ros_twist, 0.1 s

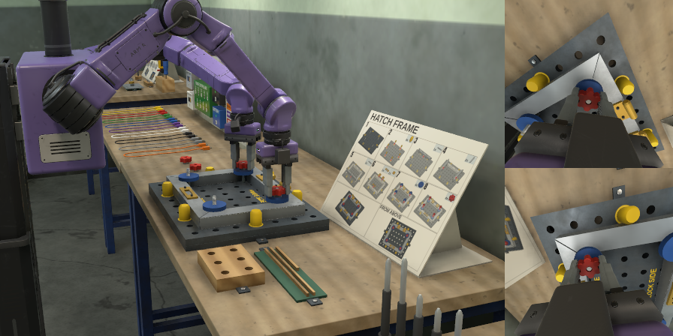R 541 -167 907, 0 0 -100, -100 -4 0, 37. L 531 97 905, 0 0 -100, 77 -64 0, 37. Base. Camera 50 -1551 1384, 28 92 -27, 95 -30 -1

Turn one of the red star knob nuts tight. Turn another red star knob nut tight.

right_twist: {linear: {x: -0.008, y: -0.004, z: -0.001}, angular: {x: 0.00, y: 0.00, z: 0.00}}
right_gripper: {position: 0.054}
left_twist: {linear: {x: 0.005, y: -0.008, z: 0.000}, angular: {x: 0.00, y: 0.00, z: 0.00}}
left_gripper: {position: 0.054}
cmd_vel: {linear: {x: 0.000, y: 0.000}, angular: {z: 0.00}}
